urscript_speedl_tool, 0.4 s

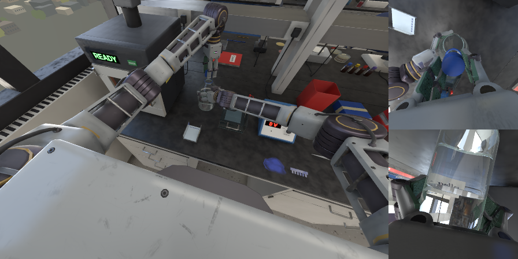R 79 550 647, -35 50 80, -92 0 -40, 105. L 81 404 640, 1 100 0, -32 0 95, 45. Camera 658, 0 83 56, 100 0 0

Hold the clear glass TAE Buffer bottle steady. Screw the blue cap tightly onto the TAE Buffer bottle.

speedl(in_tool([0.000, 0.000, 0.000, 0.00, 0.00, 0.00]), a=5) # right
rq_move(41) # right
speedl(in_tool([0.002, 0.000, 0.059, 0.01, 0.00, 0.02]), a=5) # left
rq_move(176) # left
